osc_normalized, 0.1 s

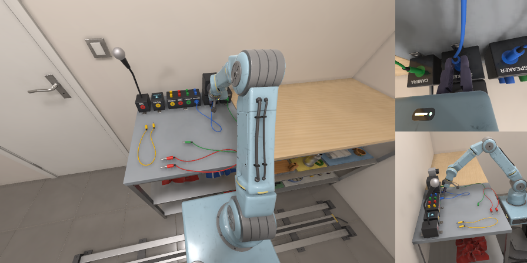R 667 -37 48, 46 -1 -89, 1 100 0, 14. Camera 16 171 535, 65 -12 -75, -18 -98 0

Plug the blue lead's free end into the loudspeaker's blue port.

[0.030, -0.002, 0.000, 0.000, 0.000, 0.000, 1.00]
